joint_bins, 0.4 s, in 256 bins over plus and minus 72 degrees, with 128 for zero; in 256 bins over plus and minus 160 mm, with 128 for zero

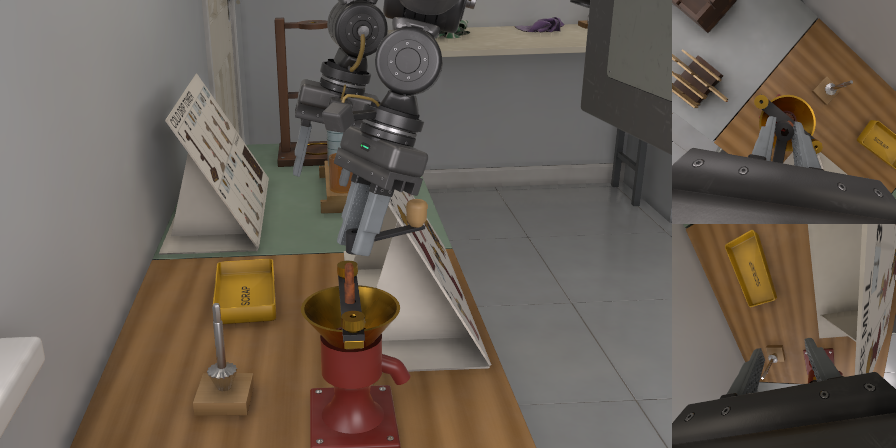R joints 108 33 -112 124 -72 -10 97, 495 -226 263, 26 0 -96, -96 13 -26, 57. L joints 112 -7 -116 106 -70 -3 39, 496 19 260, 33 12 -94, 33 -94 0, 23. Torso joints 776. Base. Camera 659 834 618, -16 -91 -38, -98 18 -3

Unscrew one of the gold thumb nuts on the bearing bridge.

122 99 129 103 131 147 208 100 136 156 125 156 129 121 119 0 129 128 128 128
